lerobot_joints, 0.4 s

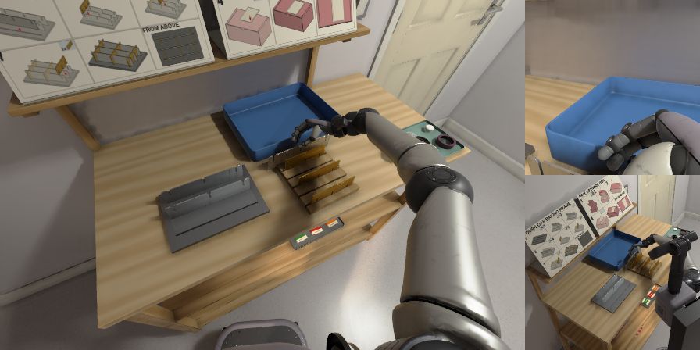R joints 86 38 71 43 -11 -60 -32, 626 -149 89, -29 71 -64, 92 40 3, 17, tips 13 24 104, 17 54 105, 3 55 105, -11 55 102. Torso joints 783. Base. Head -4 53. Camera 125 -7 587, 60 -4 -80, -7 -100 0
{"j1.pos": 86.1, "j2.pos": 37.6, "j3.pos": 70.7, "j4.pos": 42.9, "j5.pos": -10.7, "j6.pos": -59.7, "j7.pos": -31.8, "grip.pos": 22, "thumb_x.pos": 12.7, "thumb_y.pos": 24.4, "thumb_z.pos": 104.3, "index_x.pos": 17.4, "index_y.pos": 54.2, "index_z.pos": 105.4, "middle_x.pos": 3.0, "middle_y.pos": 54.6, "middle_z.pos": 104.9, "ring_x.pos": -11.0, "ring_y.pos": 54.6, "ring_z.pos": 101.7, "t1.pos": 782.6, "forward.pos": 0.0, "left.pos": 0.0, "turn_left.pos": 0.0, "pan.pos": -3.8, "tilt.pos": 52.7}

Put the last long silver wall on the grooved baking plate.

{"j1.pos": 81.5, "j2.pos": 35.1, "j3.pos": 71.5, "j4.pos": 38.3, "j5.pos": -9.0, "j6.pos": -60.2, "j7.pos": -35.8, "grip.pos": 18, "thumb_x.pos": 12.7, "thumb_y.pos": 25.2, "thumb_z.pos": 104.3, "index_x.pos": 17.4, "index_y.pos": 53.4, "index_z.pos": 105.3, "middle_x.pos": 3.1, "middle_y.pos": 53.9, "middle_z.pos": 104.7, "ring_x.pos": -10.0, "ring_y.pos": 53.6, "ring_z.pos": 101.8, "t1.pos": 782.6, "forward.pos": 0.1, "left.pos": 0.0, "turn_left.pos": 0.0, "pan.pos": -3.9, "tilt.pos": 52.7}
